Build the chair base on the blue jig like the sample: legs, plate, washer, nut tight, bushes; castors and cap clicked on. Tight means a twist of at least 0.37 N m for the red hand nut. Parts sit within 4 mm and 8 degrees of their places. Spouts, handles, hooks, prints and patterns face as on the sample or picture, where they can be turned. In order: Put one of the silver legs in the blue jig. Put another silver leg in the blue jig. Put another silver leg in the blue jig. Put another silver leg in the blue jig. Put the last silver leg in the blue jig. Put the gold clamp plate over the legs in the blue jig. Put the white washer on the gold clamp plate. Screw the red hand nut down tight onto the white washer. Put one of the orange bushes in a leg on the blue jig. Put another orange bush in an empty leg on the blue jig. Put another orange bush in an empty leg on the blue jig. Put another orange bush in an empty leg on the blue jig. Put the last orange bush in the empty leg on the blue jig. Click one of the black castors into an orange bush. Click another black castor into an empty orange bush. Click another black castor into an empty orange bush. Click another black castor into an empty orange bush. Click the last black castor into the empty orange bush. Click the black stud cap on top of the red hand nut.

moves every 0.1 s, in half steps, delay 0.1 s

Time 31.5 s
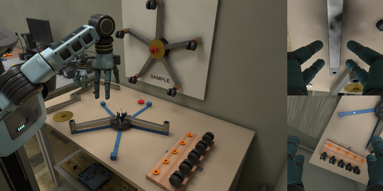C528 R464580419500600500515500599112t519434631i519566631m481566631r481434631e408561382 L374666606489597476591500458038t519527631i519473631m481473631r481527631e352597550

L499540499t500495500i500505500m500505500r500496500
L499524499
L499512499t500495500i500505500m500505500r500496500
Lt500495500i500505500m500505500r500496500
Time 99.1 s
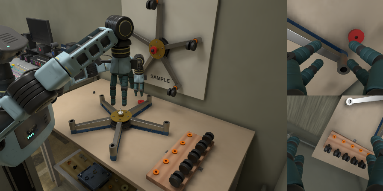C528 R480580408500600500514500599112t519434631i519566631m481566631r481434631e423561370 L489653552499600500506500600043t518530631i519470631m481471631r481529631e415605534

L507570558501482499500
L505556537501488499500
L504532517
L500514506
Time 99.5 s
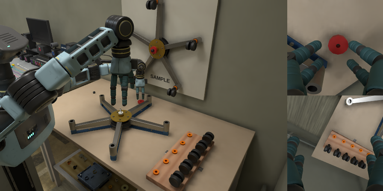C528 R480580408500600500514500599112t519434631i519566631m481566631r481434631e423560370 L491665562500600499496501600043t518530631i519470631m481471631r481529631e420608532

hold
hold
hold
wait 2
L498498496
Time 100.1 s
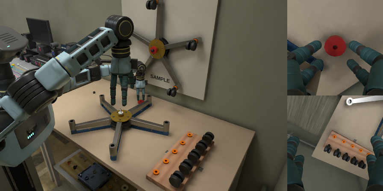C528 R480580408500600500514500599112t519434631i519566631m481566631r481434631e423560370 L491666562500600500495500600043t518530631i519470631m481471631r481529631e420608531

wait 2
L498514496
L498532496
L497544497
L497542500t500495500i500505500m500505500r500495500
